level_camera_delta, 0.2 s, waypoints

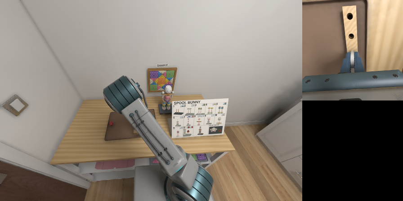R -75 740 445, 1 100 -1, 12 -1 -99, 7. Base. Camera 1562, 0 70 72, 100 0 0

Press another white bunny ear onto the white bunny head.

R503471504500499500493 B500500500
